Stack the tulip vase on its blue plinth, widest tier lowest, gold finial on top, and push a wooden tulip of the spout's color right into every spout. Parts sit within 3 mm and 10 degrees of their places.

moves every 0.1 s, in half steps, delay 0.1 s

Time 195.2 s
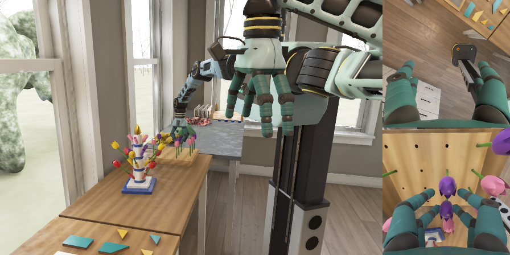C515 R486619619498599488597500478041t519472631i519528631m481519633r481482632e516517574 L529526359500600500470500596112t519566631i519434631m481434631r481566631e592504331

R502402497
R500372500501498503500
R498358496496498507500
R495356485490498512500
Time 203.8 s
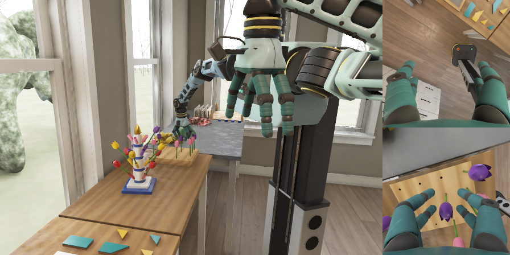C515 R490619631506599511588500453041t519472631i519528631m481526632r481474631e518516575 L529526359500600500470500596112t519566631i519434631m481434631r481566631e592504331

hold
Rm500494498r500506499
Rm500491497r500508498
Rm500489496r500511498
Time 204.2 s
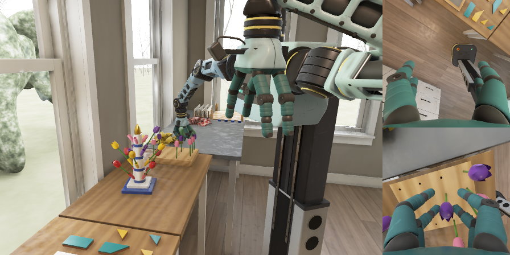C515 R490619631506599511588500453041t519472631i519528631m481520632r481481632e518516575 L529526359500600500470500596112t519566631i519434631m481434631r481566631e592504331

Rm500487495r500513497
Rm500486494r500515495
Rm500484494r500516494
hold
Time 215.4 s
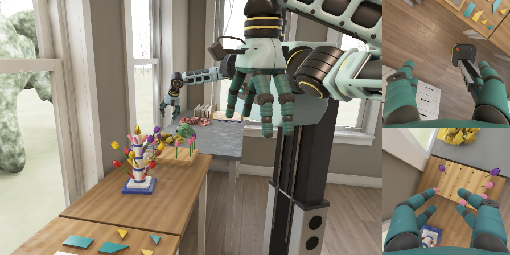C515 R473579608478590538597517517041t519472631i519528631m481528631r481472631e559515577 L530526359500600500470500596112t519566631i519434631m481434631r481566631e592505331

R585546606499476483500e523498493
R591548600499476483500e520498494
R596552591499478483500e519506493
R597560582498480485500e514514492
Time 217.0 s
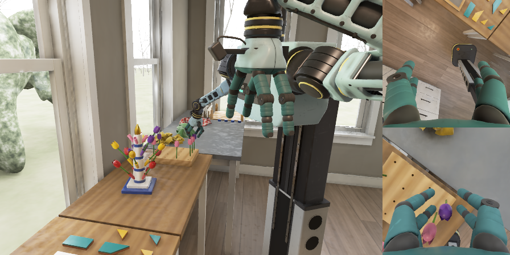C515 R507618641486594531591500542041t519472631i519528631m481528631r481472631e558527575 L530526359500600500470500596112t519566631i519434631m481434631r481566631e592505331

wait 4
R501498498
hold
hold
R499498494
R500498493
R500498493
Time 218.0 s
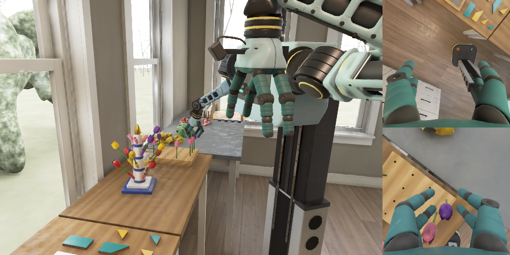C515 R507618640486594531591500542041t519472631i519528631m481528631r481472631e558527575 L530526359500600500470500596112t519566631i519434631m481434631r481566631e592505331

R500498496
hold
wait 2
Rm500488500r500512500
hold
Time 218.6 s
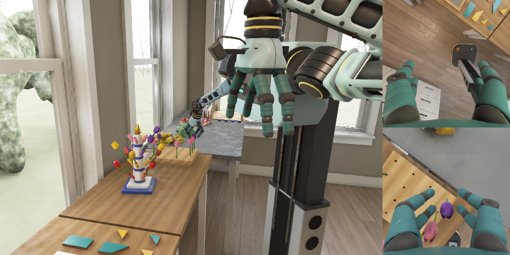C515 R506618640486594531591500542041t519472631i519528631m481528631r481472631e559527575 L530526359500600500470500596112t519566631i519434631m481434631r481566631e592505331

hold
Rr500504500
Rm500494499r500506500
Rm500492498r500509499
Rm500489497r500511498
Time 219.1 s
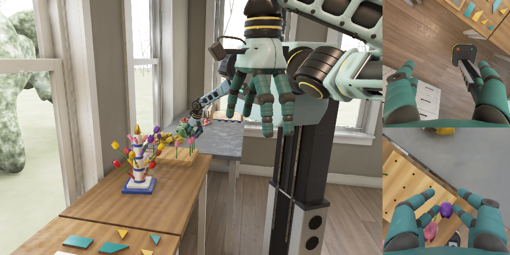C515 R506618640486594531591500542041t519472631i519528631m481519632r481480632e559527575 L530526359500600500470500596112t519566631i519434631m481434631r481566631e592505331

Rm500487495r500513496
Rm500486495r500514495
Rm500485494
hold
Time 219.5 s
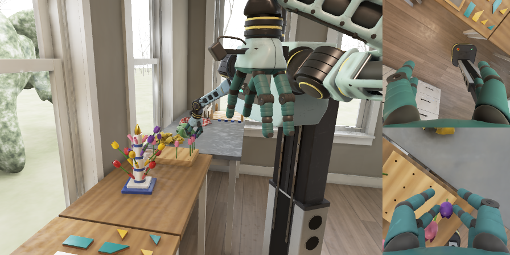C515 R506618640486594531591500542041t519472631i519528631m481519632r481482632e559527575 L530526359500600500470500596112t519566631i519434631m481434631r481566631e592505331

hold
R500484500
R500466500
R501432498e529468499
R502402497e540456497
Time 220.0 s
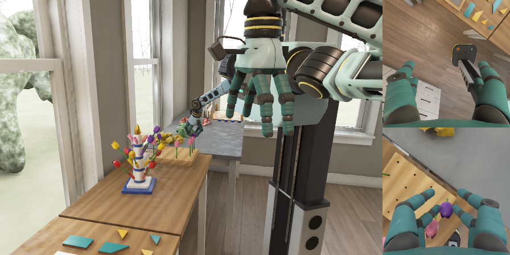C515 R506615640486594531591500542041t519472631i519528631m481519632r481481632e560525575 L530526359500600500470500596112t519566631i519434631m481434631r481566631e592505331

R496378491501496498500e539444498
R490366482502492494500e535438496
R480366468504484490500e527438498
R470370457503480488500e521442497
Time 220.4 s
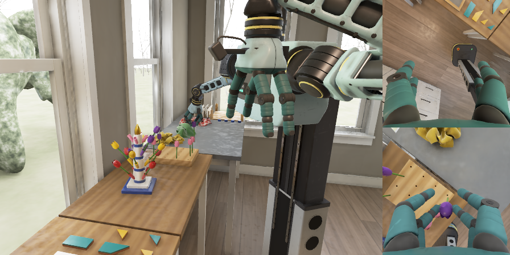C515 R505595638486594531590498544041t519472631i519528631m481518631r481481632e566517575 L530526359500600500470500596112t519566631i519434631m481434631r481566631e592504331

R460378444504476486500e512448500
R452384434505474484500e500452500
R443398422505474484500e488458504
R436412410503474483500e479468508
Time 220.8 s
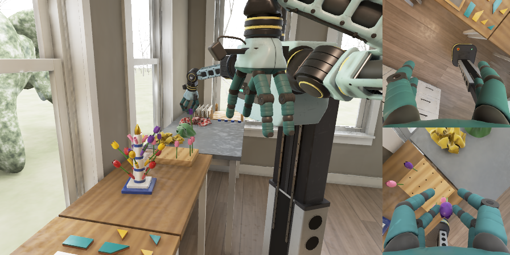C515 R499574628490594533582489556041t519472631i519528631m481518631r481481632e569507574 L530526359500600500470500596112t519566631i519434631m481434631r481566631e592504331

R429430399503474483500
R425446394503474483500
R421466389503474483500
R419482385502474482500e425498521
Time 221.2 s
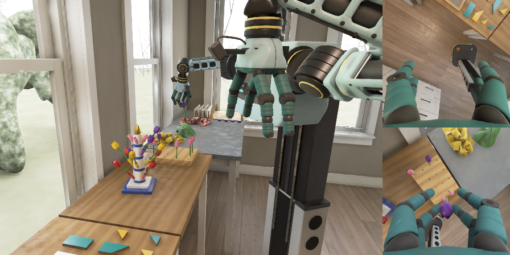C515 R487562612494594534571480567041t519472631i519528631m481518631r481481632e565502576 L530526359500600500470500596112t519566631i519434631m481434631r481566631e592504331

R416494383502474482500
R417502384501476484500
R421502386502476485500
R426500392501478487500
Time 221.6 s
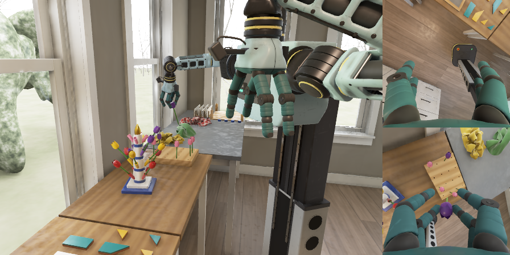C515 R472561592498594535558472577041t519472631i519528631m481518631r481481632e551501579 L530526359500600500470500596112t519566631i519434631m481434631r481566631e592504331

R437492406500484488500
R448488422500490493500
R464486444499494497500
R477488462
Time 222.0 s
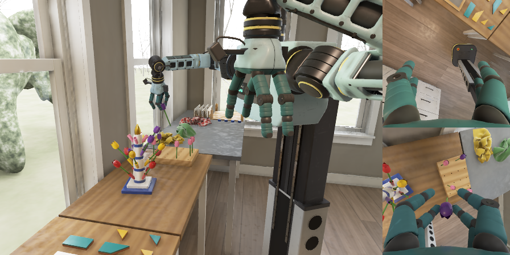C515 R461560576501593536549468581041t519472631i519528631m481518631r481481632e535503579 L529526359500600500470500596112t519566631i519434631m481434631r481566631e592504331

R488490478
hold
R498496496
R501498498
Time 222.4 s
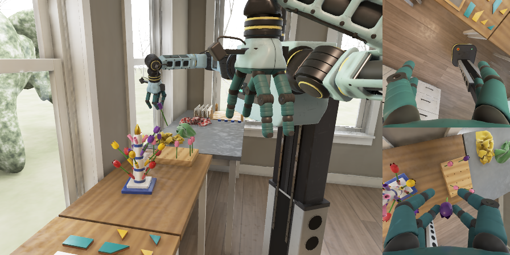C515 R459558572501593536548468582041t519472631i519528631m481518631r481481632e530504579 L530526359500600500470500596112t519566631i519434631m481434631r481566631e592504331

hold
hold
hold
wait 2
R504500500
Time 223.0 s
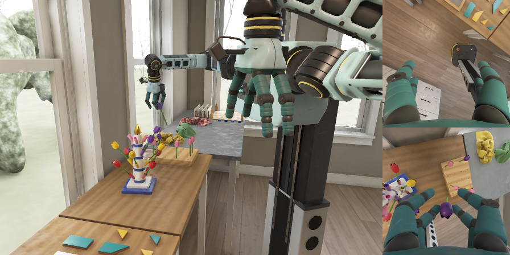C515 R459558572501593536548468582041t519472631i519528631m481518631r481481632e530504579 L529526359500600500470500596112t519566631i519434631m481434631r481566631e592504331

hold
hold
R504498500
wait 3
R502504501e496510500 L503504499
R502516501e498524499 L503516499e500518500
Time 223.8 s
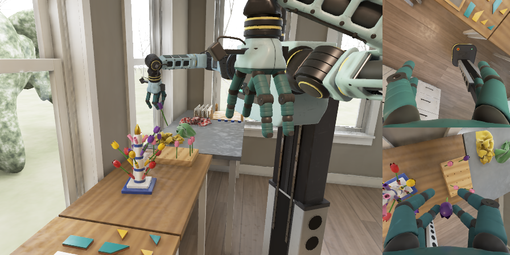C515 R459558572501593536548468582041t519472631i519528631m481518631r481481632e530504579 L529526359500600500470500596112t519566631i519434631m481434631r481566631e592504331

R503534499e500540500 L503536499e500536500
R503550499e500548500 L503552499e500550500
R503558499e500554500 L503558499e502556501
R503556499e500554500 L503556499e500554500
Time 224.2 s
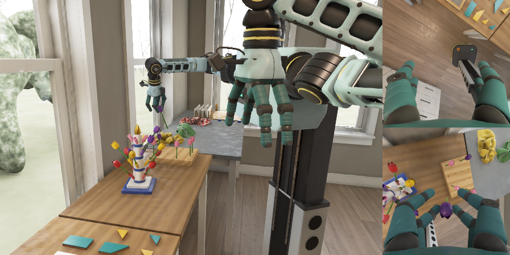C515 R459564572501593536548468582041t519472631i519528631m481518631r481481632e530509579 L529531359500600500470500596112t519566631i519434631m481434631r481566631e592509331

R503544499e500552500 L503544499e498548499
R503524499e500534500 L504526500e497532501
hold
hold
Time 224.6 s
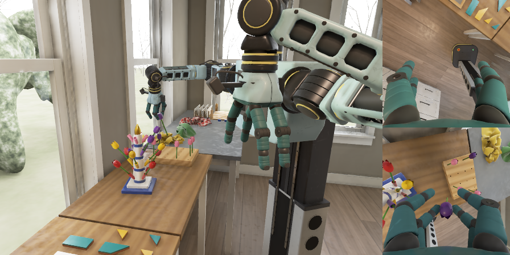C515 R459572572501593536548468582041t519472631i519528631m481518631r481481632e530518579 L529539359500600500470500596112t519566631i519434631m481434631r481566631e592518331

hold
hold
R502500501e497508501
Re499516502
Re500526500 Le500500500
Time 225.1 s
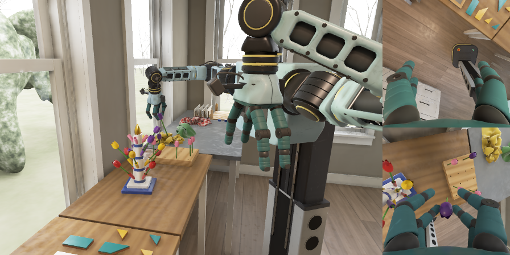C515 R459572572501593536548468582041t519472631i519528631m481518631r481481632e530518579 L530539359500600500470500596112t519566631i519434631m481434631r481566631e592518331

Re500528500 Le502500501
Re498528499
Re498528499 Le498502499
R501496498
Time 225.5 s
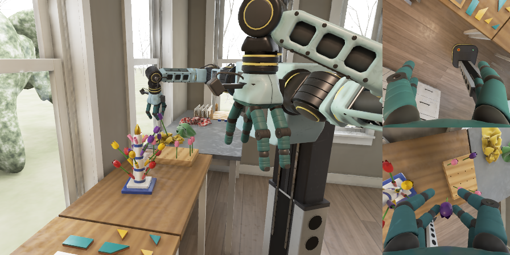C515 R459572572501593536548468582041t519472631i519528631m481518631r481481632e530523579 L530539359500600500470500596112t519566631i519434631m481434631r481566631e592518331

R496484491e489516495
R490470482
R478442467501498498500
R469424455
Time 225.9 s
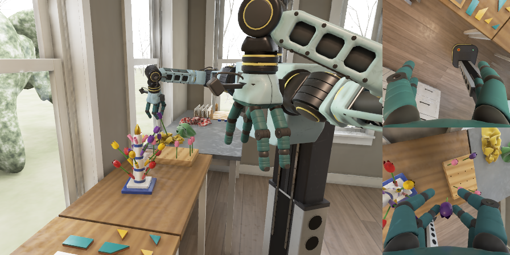C515 R458570571501593536548468582041t519472631i519528631m481518631r481481632e529526578 L530539359500600500470500596112t519566631i519434631m481434631r481566631e592518331

R468424454500494496500
R471438456500492496500 L501500498
R474450462499492494500
R477454464500492496500
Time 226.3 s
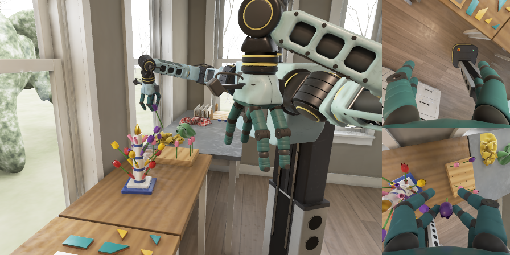C515 R452558564502593536545467583041t519472631i519528631m481518631r481481632e519522576 L529540359500600500470500596112t519566631i519434631m481434631r481566631e592518331

R469444455501488491500e443462471
R456430439502482489500e434422458
R441420420501478487500
R433420411502478485500
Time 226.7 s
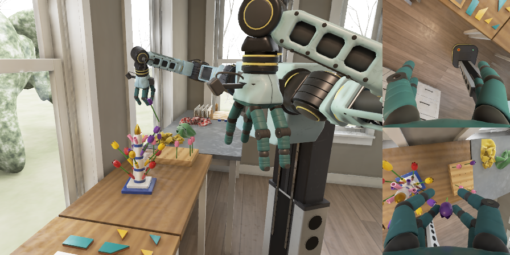C515 R447549556504593536537465586041t519472631i519528631m481518631r481481632e510515572 L530539359500600500470500596112t519566631i519434631m481434631r481566631e592518331

R429436399501478484500
R425456391501476484500e416426390
R422482387500476486500e418448382
R421506389500476486500e422470373
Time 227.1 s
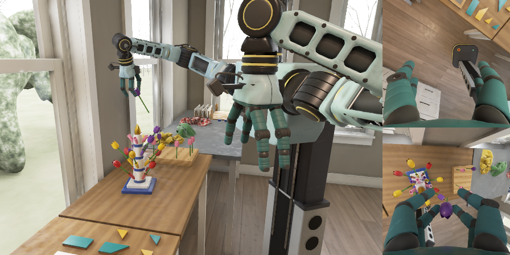C515 R434538539508592538521461590041t519472631i519528631m481518631r481481632e495499556 L529540359500600500471500596112t519566631i519434631m481434631r481566631e592518331

R425534391498476485500
R430560397497474486500
R440584408497474486500
R449604420497474486500
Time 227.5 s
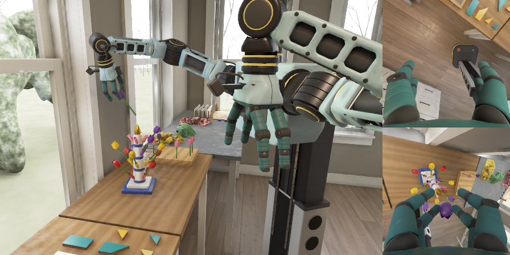C515 R421541521512591539505460591041t519472631i519528631m481518631r481481632e482496534 L529540359500600500470500596112t519566631i519434631m481434631r481566631e592518331

R461618438498476485500
R475624453497478486500
R488618474498484489500
R502604489497488493500
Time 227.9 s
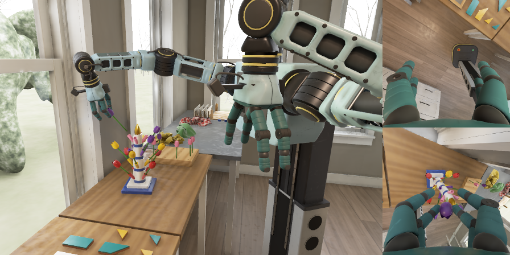C515 R413559508516590540488461591041t519472631i519528631m481518631r481481632e475506517 L529540358500600500470500596112t519566631i519434631m481434631r481566631e592518331

R511582505
R517558511
R516536512
R511518509
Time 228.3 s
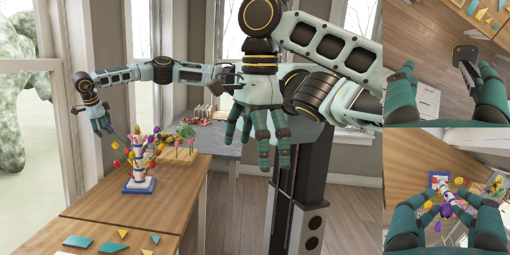C515 R414574507516590541482462591041t519472631i519528631m481518631r481481632e474513517 L529540359500600500470500596112t519566631i519434631m481434631r481566631e593518331

hold
hold
hold
hold
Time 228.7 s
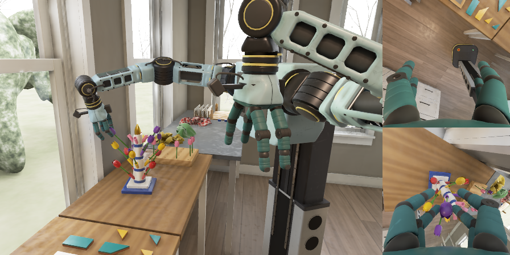C515 R415577508516590540482463591041t519472631i519528631m481518631r481481632e474514519 L529540359500600500470500596112t519566631i519434631m481434631r481566631e592518331

hold
hold
hold
R502500504
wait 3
R502500504
R502504504
R506508506
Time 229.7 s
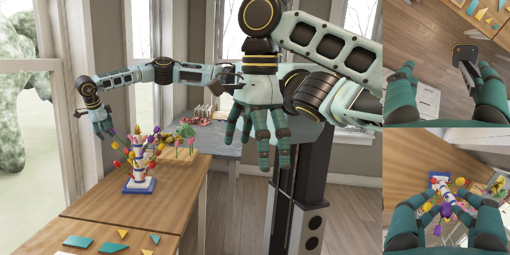C515 R414577508516590540482463591041t519472631i519528631m481518631r481481632e474514519 L529540359500600500470500596112t519566631i519434631m481434631r481566631e592518331

R511514509
R515522514
R519528519
R519528519
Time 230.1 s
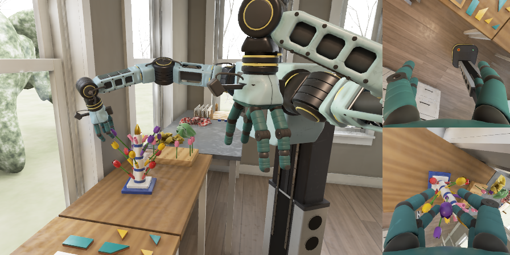C515 R416579509516590540482462591041t519472631i519528631m481518631r481481632e474514521 L529540358500600500470500596112t519566631i519434631m481434631r481566631e592518331

R518524516
R512518510
R509512508
R507506504
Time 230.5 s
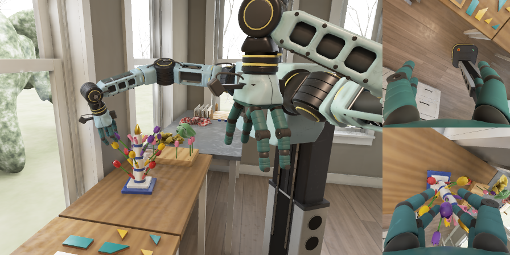C515 R418584512516590540482463591041t519472631i519528631m481518631r481481632e475515525 L530540359500600500470500596112t519566631i519434631m481434631r481566631e592518331

hold
hold
R503500502
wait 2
Rm500512500r500487500
Rr500488500
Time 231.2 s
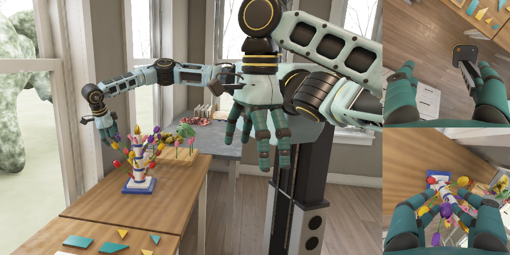C515 R419585512516590540482463591041t519472631i519528631m481518631r481481632e475515526 L530540359500600500470500596112t519566631i519434631m481434631r481566631e592518331

Rm500511499r500488499
Rm500509499r500493499
Rm500502500r500499499
Rm500499501r500502500
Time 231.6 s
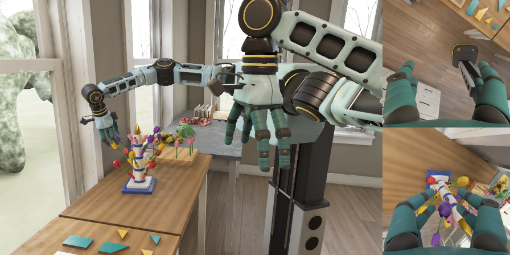C515 R419585512516590540482463591041t519472631i519528631m481530631r481469632e475515526 L529540359500600500470500596112t519566631i519434631m481434631r481566631e592518331

Rr500503500
Rm500498500
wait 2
R496488495
R489474488
R476454478
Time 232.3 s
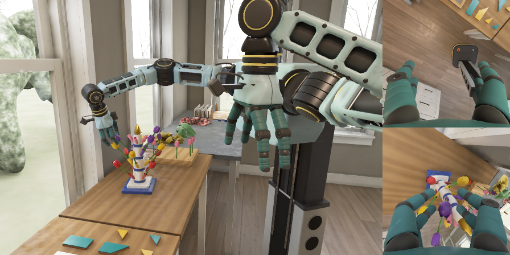C515 R418584512516590540482463591041t519472631i519528631m481528631r481471631e475515526 L529540359500600500470500596112t519566631i519434631m481434631r481566631e592518331

R468440475
R477438492501504503500
R490446520500510507500
R508462555501520513500
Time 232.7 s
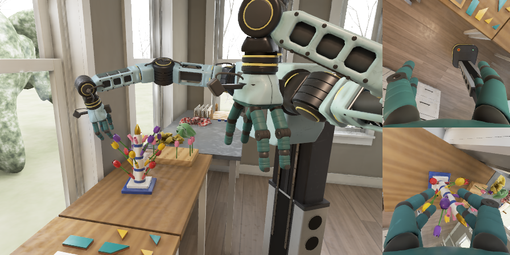C515 R414576509516590540483463591041t519472631i519528631m481528631r481471631e474514518 L529540358500600500470500596112t519566631i519434631m481434631r481566631e592518331

R522476578503528518500
R529490582502536523500
R528496575503540525500
R524500563503542525500
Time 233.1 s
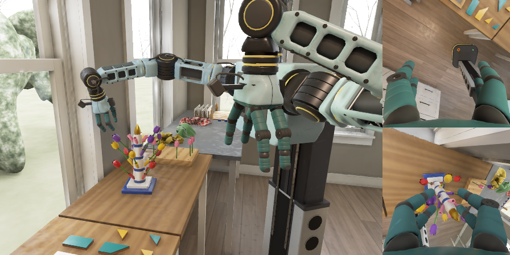C515 R416571519513591539500461592041t519472631i519528631m481528631r481471631e477509530 L530540359500600500470500596112t519566631i519434631m481434631r481566631e593518331

R523502557501542524500
R522504554501542524500
R522504554499542523500
R523504553499544523500
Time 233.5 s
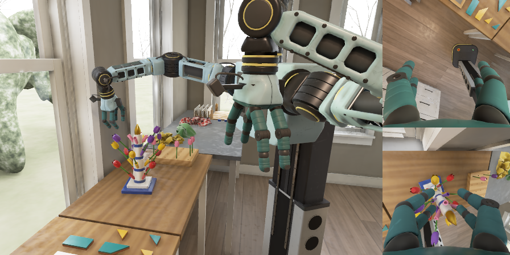C515 R419571529508593537529462588041t519472631i519528631m481528631r481471631e482508543 L529540359500600500470500596112t519566631i519434631m481434631r481566631e592518331

R522504554499544523500
R523506553499542523500
R523506553499542523500
R523506553498542522500
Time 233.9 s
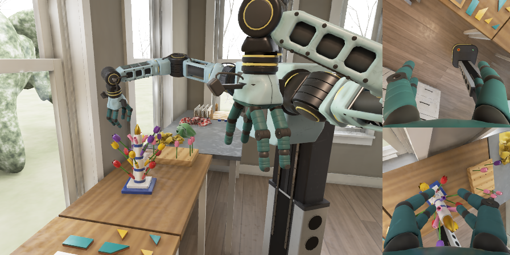C515 R423572539504594535555469577041t519472631i519528631m481528631r481471631e488509553 L530539359500600500470500596112t519566631i519434631m481434631r481566631e592518331

R523508553498544522500
R523508553498542522500
R523508553498542522500
R523510553496542521500
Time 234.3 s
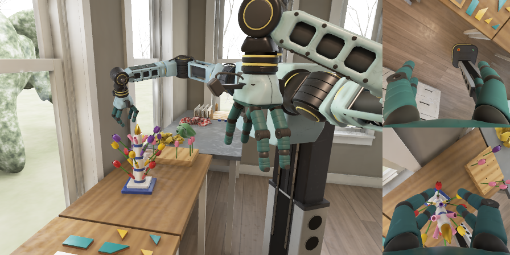C515 R426574547500594533577479560041t519472631i519528631m481528631r481471631e495511561 L529540359500600500470500596112t519566631i519434631m481434631r481566631e592518331

R522510552496544521500
R522510552495544523500
R522510552495544523500
R523510553493542522500
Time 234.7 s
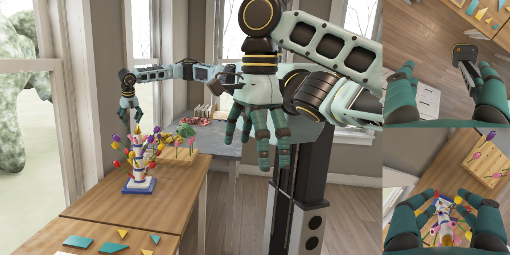C515 R429575556496595531592491539041t519472631i519528631m481528631r481471631e503515567 L529539359500600500470500596112t519566631i519434631m481434631r481566631e592518331

R523510553494542520500
R523510553494544520500
R522512552493544522500
R523512550492544521500
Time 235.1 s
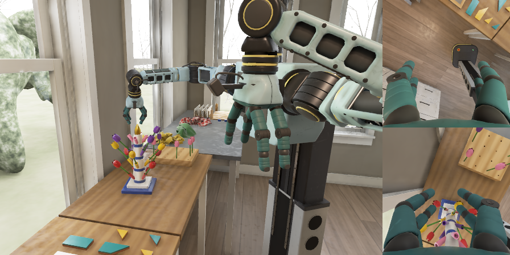C515 R433577566491595529599505514041t519472631i519528631m481528631r481471631e511519572 L529539359500600500470500596112t519566631i519434631m481434631r481566631e592518331

R522512552492542521500
R522512552492542521500
R523514553492544521500
R523514550492544521500
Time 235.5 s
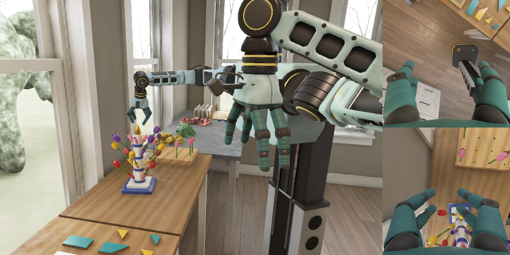C515 R436580574487595527598517488041t519472631i519528631m481528631r481472631e518523576 L529539359500600500470500596112t519566631i519434631m481434631r481566631e592518331

R523514550490544520500
R523512550490542520500
R523514550488542519500
R523514550488542519500
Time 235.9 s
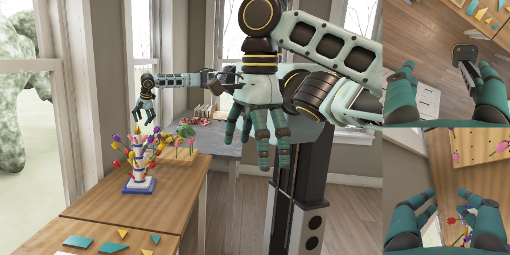C515 R439582583482595525588527462041t519472631i519528631m481528631r481472631e525527578 L529539359500600500470500596112t519566631i519434631m481434631r481566631e592518331

R523516550488544519500
R522516552488544519500e534522502
R522516552487544520500e532524501
R523516550485542519500e531524500
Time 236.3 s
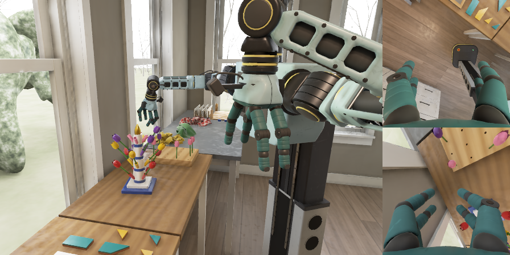C515 R443585592478595524572532438041t519472631i519528631m481528631r481472631e531530579 L529539359500600500470500596112t519566631i519434631m481434631r481566631e592518331

R523516550485542519500e529522499
R521516549485542516500
R521518549485542516500
R521520549484542518500
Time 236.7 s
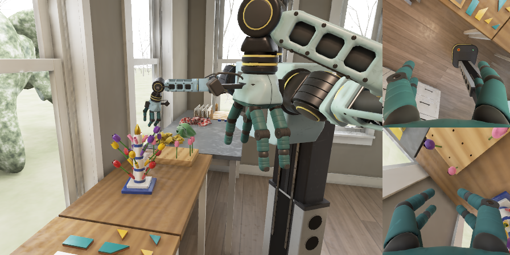C515 R446588601473594521550532420041t519472631i519528631m481528631r481472631e536534578 L529539359500600500470500596112t519566631i519434631m481434631r481566631e592518331

R521520549484542518500
R521520549484542518500
R521520549484542518500e514520497
R521520549482542517500e512522496
